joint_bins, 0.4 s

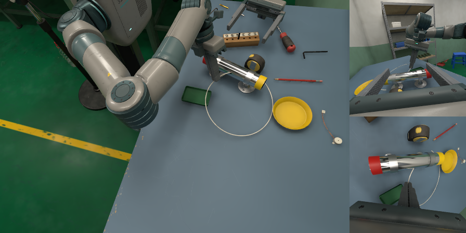R joints 101 30 -89 125 -99 99 25, 547 -120 84, 35 -14 -93, 86 -34 38, 1. L joints 48 36 -35 98 -51 66 -59, 585 59 151, -13 -99 -7, -99 13 -2, 128. Torso joints 535. Base. Camera 703 -558 738, -30 32 -90, 87 48 -12

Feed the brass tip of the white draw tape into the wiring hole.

139 114 112 113 139 121 158 0 128 128 128 128 128 128 128 255 128 128 128 128
